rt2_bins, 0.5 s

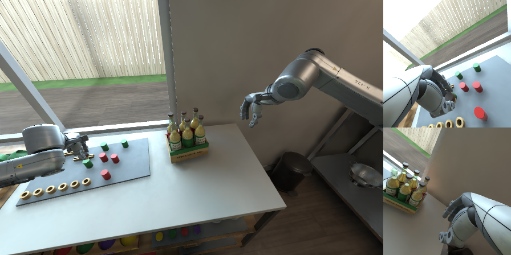R 604 -219 1133, 0 0 -100, 98 18 0, 35, tips 14 25 134, 26 76 136, 7 77 135, -11 44 71. L 542 474 990, 3 3 -100, -87 -50 -4, 19, tips 16 -32 134, 26 -68 136, 7 -67 135, -12 -47 60. Base. Camera 140 2 1488, 76 1 -65, 1 -100 0

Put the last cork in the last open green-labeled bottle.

0 128 128 128 128 128 128 169 128 128 128 128 128 128 128 128 128 128 128 128 160 42 157 128 129 78 246 127 132 130 129 126 129 128 127 128 128 128 128 128 128 128
